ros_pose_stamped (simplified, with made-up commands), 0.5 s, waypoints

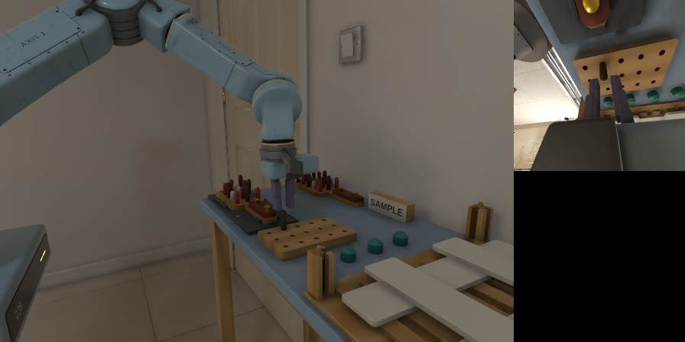R 612 -25 74, 1 -1 -100, 100 3 1, 15. Base. Camera 341 -554 278, 38 90 -23, 92 -40 -4
pose: {position: {x: 0.6116, y: -0.0249, z: 0.0736}, orientation: {x: 0.698, y: 0.716, z: 0.001, w: 0.006}}
gripper: {position: 0.0154}
base: {forward: 0.0000, left: 0.0000, turn_left: 0.000}

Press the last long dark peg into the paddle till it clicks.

pose: {position: {x: 0.6131, y: -0.0244, z: 0.0528}, orientation: {x: 0.698, y: 0.716, z: -0.004, w: 0.005}}
